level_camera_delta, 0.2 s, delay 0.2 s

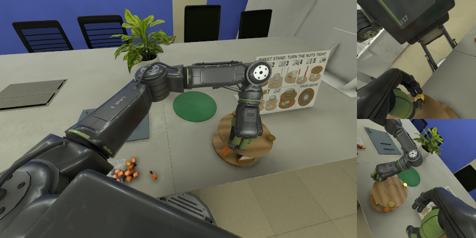R 436 169 191, 1 100 -3, -63 2 77, 36, tips 15 21 125, 23 72 125, 6 73 125, -10 40 66, -22 39 60. L 193 377 214, 1 100 -2, 12 2 99, 9, tips 16 -38 123, 24 -61 124, 5 -64 125, -10 -40 63, -21 -39 57. Base. Head 20 50. Camera 513, 0 77 64, 100 0 0

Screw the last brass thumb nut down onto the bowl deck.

R501500501500500500501t500500500i500500500m500500500r500500499l500500500 L500503501500522499491t503473486i498512495m501515493r500500495l500499496 B500500500
